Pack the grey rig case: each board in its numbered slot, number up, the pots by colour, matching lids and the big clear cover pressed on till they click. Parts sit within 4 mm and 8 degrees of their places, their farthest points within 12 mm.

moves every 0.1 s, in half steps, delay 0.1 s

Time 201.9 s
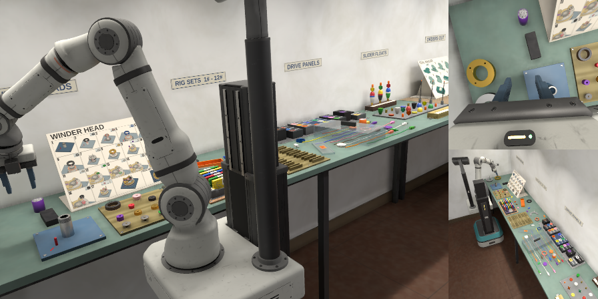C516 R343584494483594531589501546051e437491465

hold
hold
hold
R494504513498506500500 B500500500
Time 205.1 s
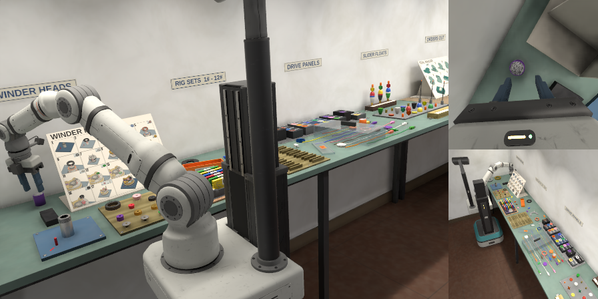C516 R316609554503599515596501474051e394529501

R492498519509494498500
R498498510
R499500504
hold
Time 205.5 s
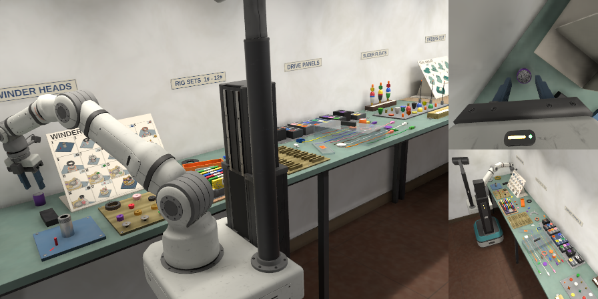C516 R314608559504597522598501479051e392532502

hold
hold
hold
R502510500
R502522500
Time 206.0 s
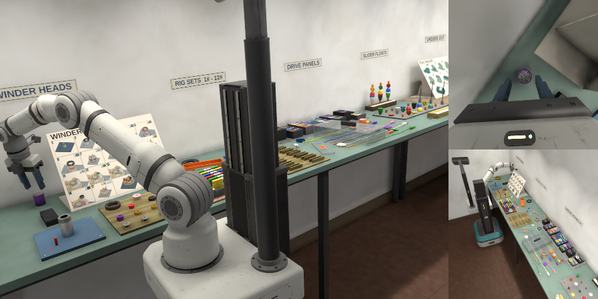C516 R314609559504597522598501479051e392532502

R504532501
R502534500
R502528500
R500520500
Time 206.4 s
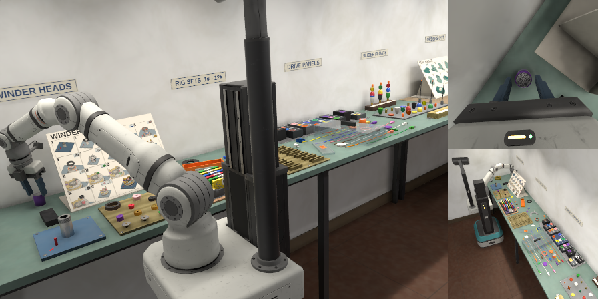C516 R315615559504597522598501479051e392533502

R500510500502500500500
hold
hold
R500498500500500500483
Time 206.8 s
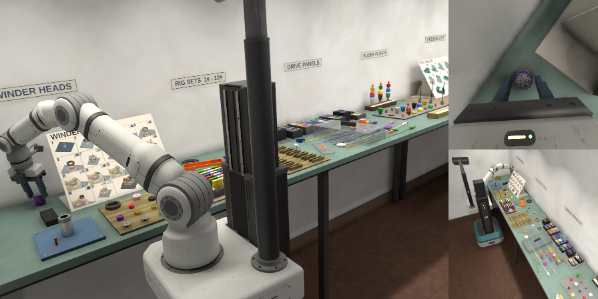C516 R315617559504597523598501479051e391534502

hold
hold
hold
hold
hold
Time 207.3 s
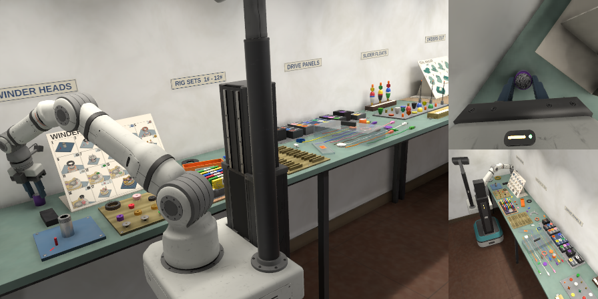C516 R315617559504597523598501479037e391534502

R502500500500500500495
hold
R500500500
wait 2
R500482500
R500458500
R502426498
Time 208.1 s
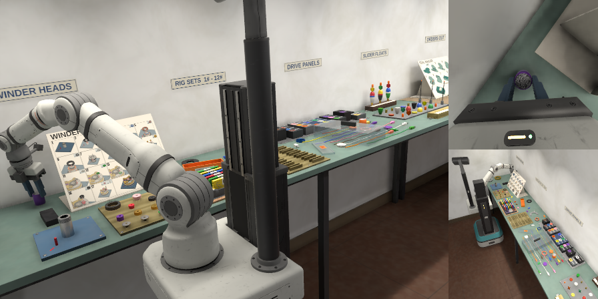C516 R315615559504597523598501479037e391533502

R501406492
R500412465
R502432435
R512458413
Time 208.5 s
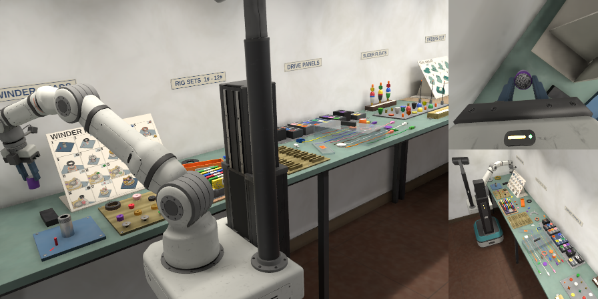C516 R315597554504597523598501479037e394527499

R525474409
R552470428
R577458455
R595450481
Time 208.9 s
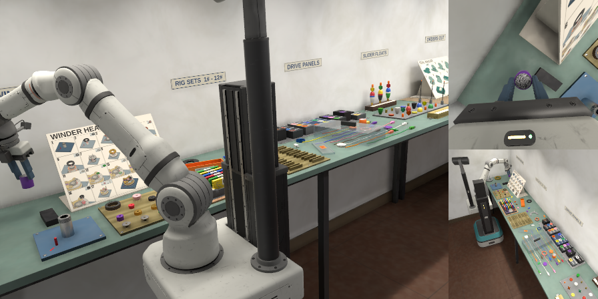C516 R323590537504597523598501479037e402514489

R594450495
R587452504
R578458508
R557470509
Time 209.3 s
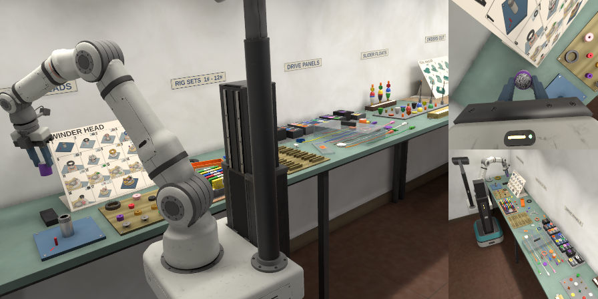C516 R342580536503597523598502479037e420501483

R533482506
R514492503
hold
hold
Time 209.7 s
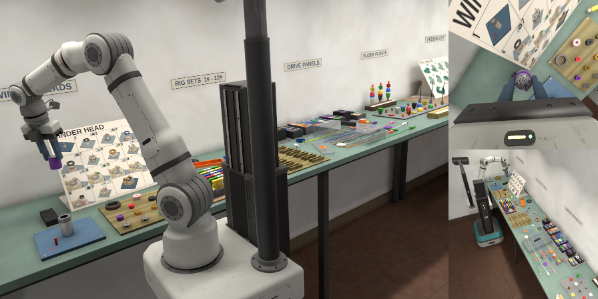C516 R349576537504597523598501479037e427497482

hold
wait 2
B498500500
B495500500
R502498502 B491500499
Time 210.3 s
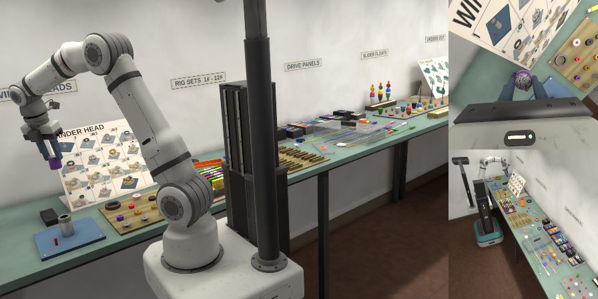C516 R349576537504597523598501479037e427497482

B487500498
B484500498
B480500496
B476500495
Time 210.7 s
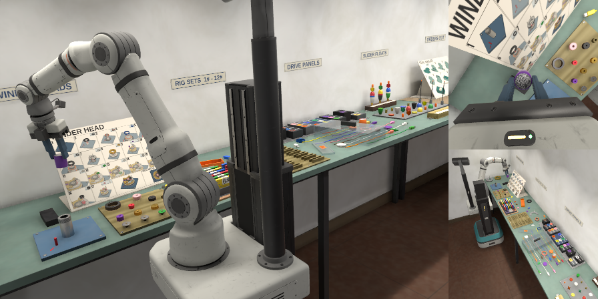C516 R353576540504597523598501479037e431497485

B472500494
B469500492
B466500491
B463500491
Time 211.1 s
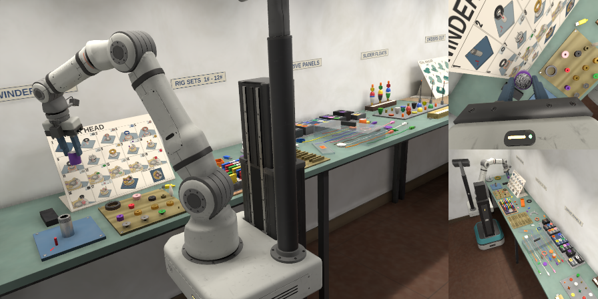C516 R363576547504597523598501478037e441497491

B460500491
B457500490
B454500489
B451500489
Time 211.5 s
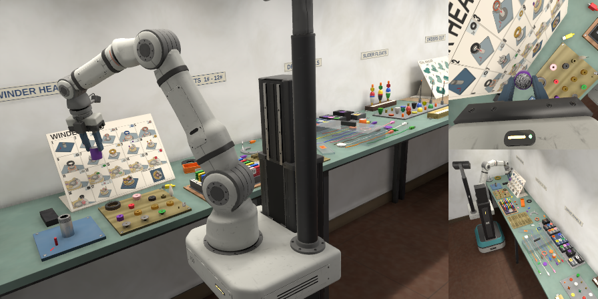C516 R379576557504597523597501477037e456497500

B449500488
B447500487
B444501486
B442501486
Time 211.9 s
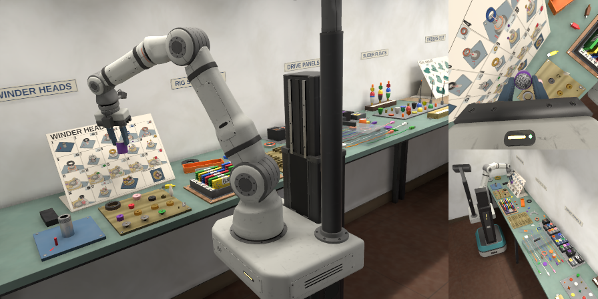C516 R399576569505597523597501476037e475497511

B441501486
B440501486
B439501486
B438501486
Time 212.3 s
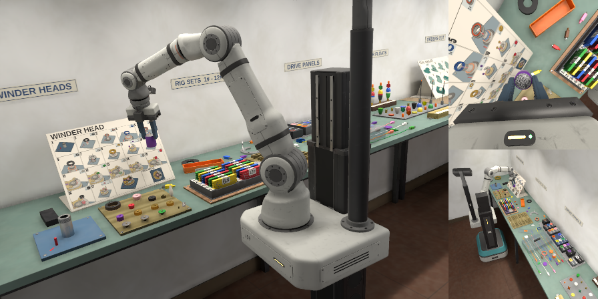C516 R423576584505597523596501474037e498497525

B437502486
B437502487
B437502488
B437502489
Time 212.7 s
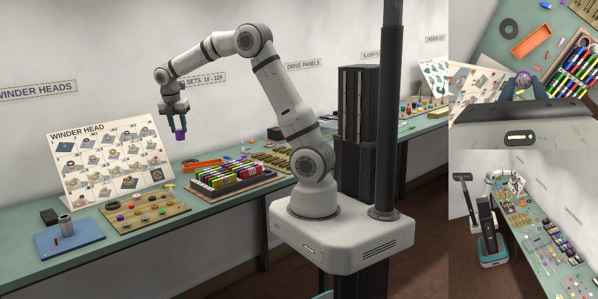C516 R449576600506597523596501471037e522497538

B436502489
B437502490
B438502491
B439502492
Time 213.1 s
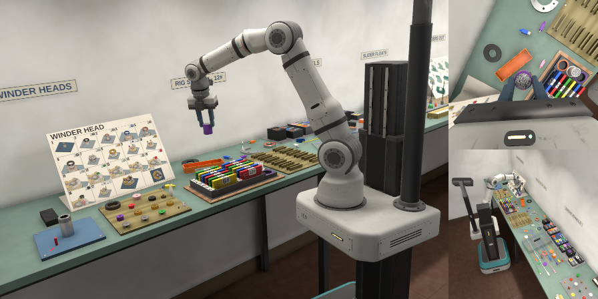C516 R475576615506597522595501469037e547497552

B440502493
B442502494
B443502495
B445501496
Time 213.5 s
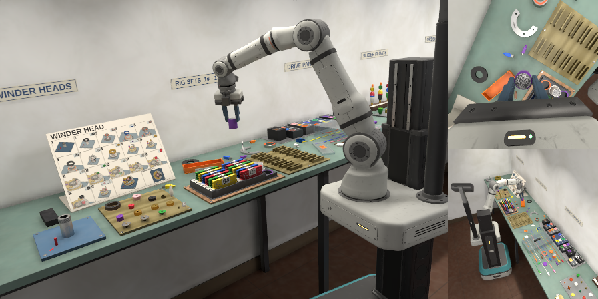C516 R501576629507597522594501466037e571497564

B447501497
B449501497
B451501497
B454501497
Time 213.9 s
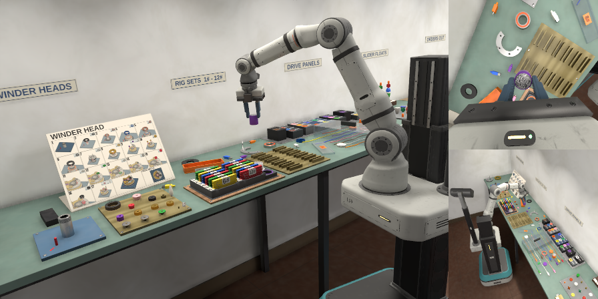C516 R524576641507597522593501464037e592497574

B457501497
B460501497
B463501498
B466501498
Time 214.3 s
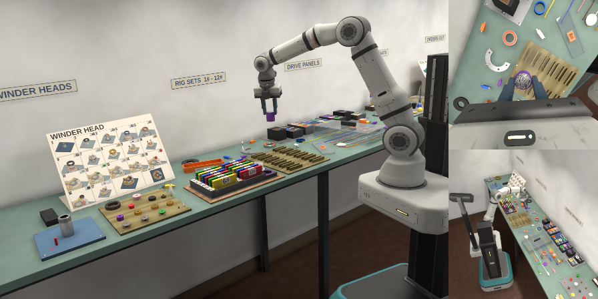C516 R542576650508597522593501463037e610497582

B470501499
B473501500
B476501500
B480501501
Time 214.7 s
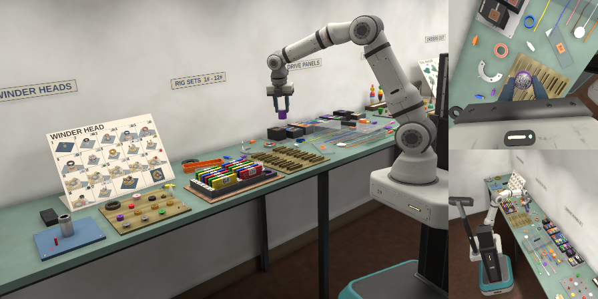C516 R556576656508597522592501462037e623497587

B484501501
B488501500
B491501500
hold
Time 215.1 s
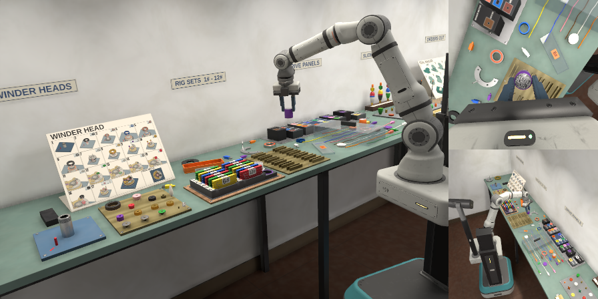C516 R563576659508597522592501462037e629497590

hold
hold
hold
hold
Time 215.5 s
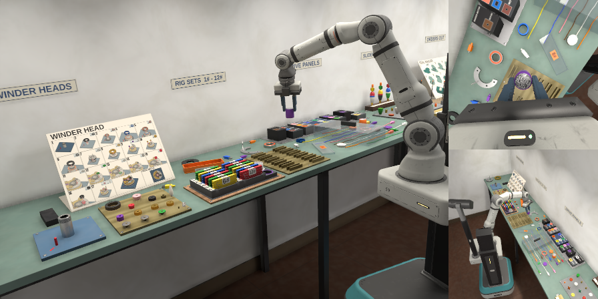C516 R563576659508597522592501462037e630497590

hold
R491504482 B500500500
R481508460
R468514431
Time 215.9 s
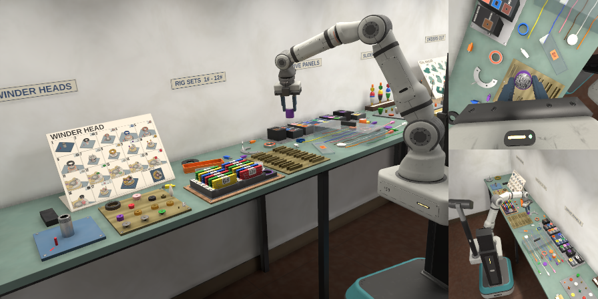C516 R563577658508597522592501462037e630497590

R459520411
R453524402
R453524400
R453522402
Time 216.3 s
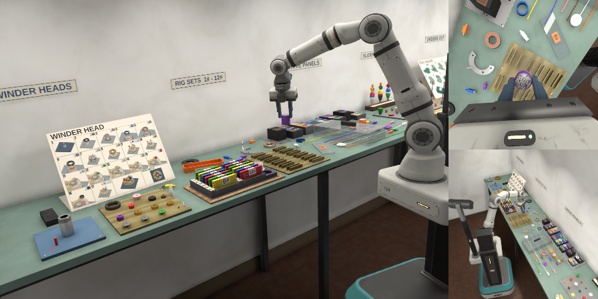C516 R555581640508597522592501462037e628496584

R453522402498502500500
R453522402
R453524402
R453524400500500502500
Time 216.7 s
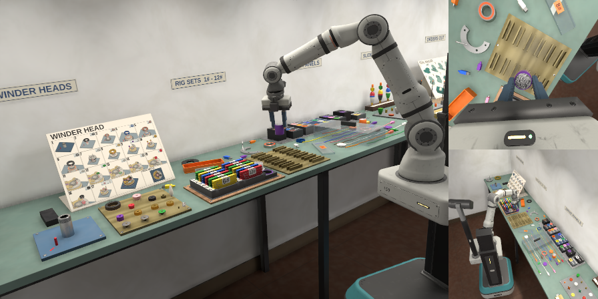C516 R545586619508597522592501461037e623497578

R453522400
R453522402
R455524404
R457534413
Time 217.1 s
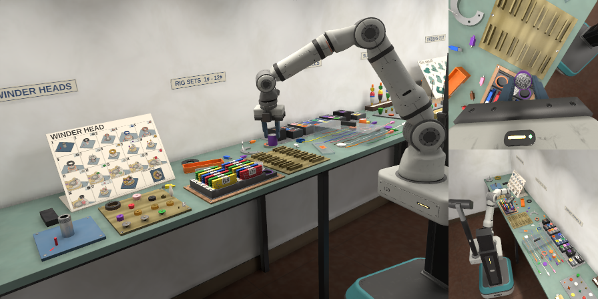C516 R534591598508597522592501461037e616500571

R464546428
R477558457
R491562480
R499552496
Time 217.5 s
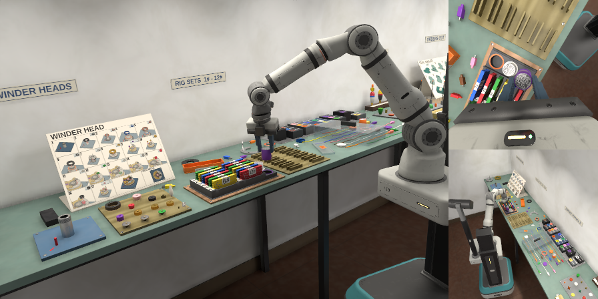C516 R527600582508597522592501461037e608505566

R500536500
R500518500500502500500
R500506500
hold
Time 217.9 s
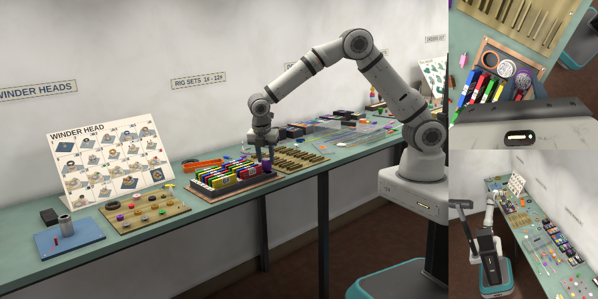C516 R527609582508597521592501461037e604507566

hold
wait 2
R500506498
R500514498
R500522498
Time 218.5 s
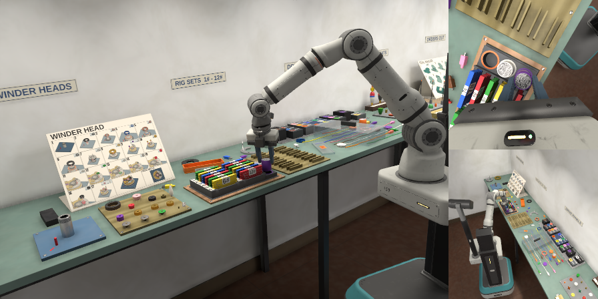C516 R527609581508597521592501460037e604507566

R500522498
R500522500
R500518500
hold
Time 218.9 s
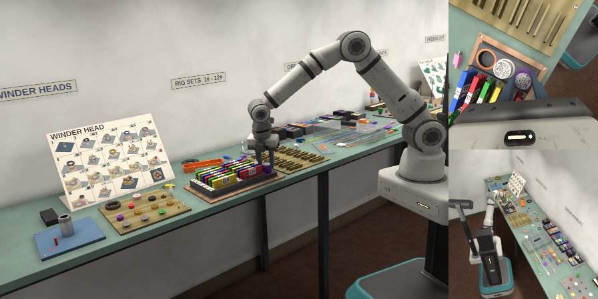C516 R527614581508597521592501460037e602509566

R500502500
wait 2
R500500500500498500510
R500500500500498500505
hold
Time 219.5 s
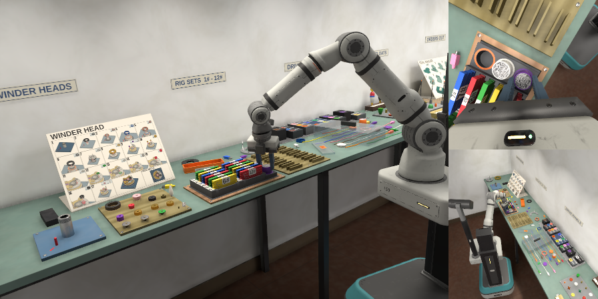C516 R527615581508597521592501461037e602509566

hold
hold
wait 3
R500480500
R503458505
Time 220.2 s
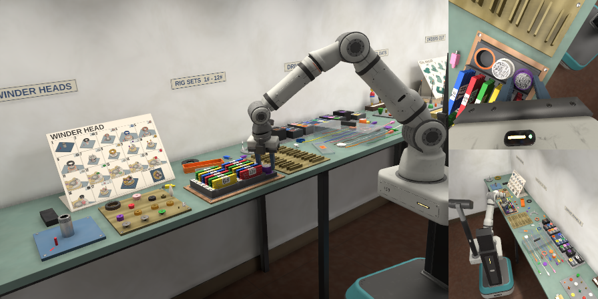C516 R527615581508597521592501461042e602509566

R518442524
R534440549498502502500
R548460572
R557484586498500500509
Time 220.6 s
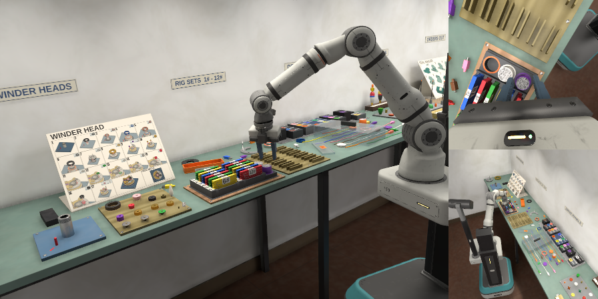C516 R530605586507598521592501461042e609504568

R561498590498500500500
R562500593496500501500
R562500593
R560500592498500500500
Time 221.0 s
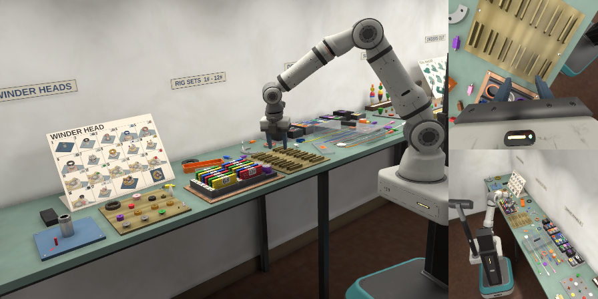C516 R543603605507598518592501461051e618499575

R561498590498500500500
R561500590498500502500
R561500590
R561500590498502502500
